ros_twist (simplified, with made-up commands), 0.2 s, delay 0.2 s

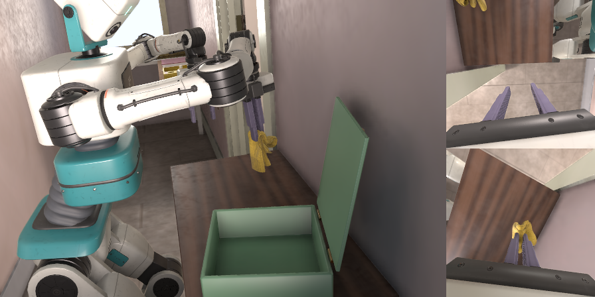R 468 28 134, 10 2 -99, 94 32 10, 9. L 333 284 131, 0 -1 -100, -99 -15 0, 56. Base. Camera 278 -1059 532, 8 93 -36, 99 -12 -10

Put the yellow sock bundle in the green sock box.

right_twist: {linear: {x: -0.032, y: -0.231, z: 0.066}, angular: {x: -0.12, y: -0.02, z: 0.60}}
right_gripper: {position: 0.004}
left_twist: {linear: {x: 0.000, y: 0.000, z: 0.000}, angular: {x: 0.00, y: 0.00, z: 0.00}}
left_gripper: {position: 0.056}
cmd_vel: {linear: {x: 0.000, y: 0.000}, angular: {z: 0.00}}
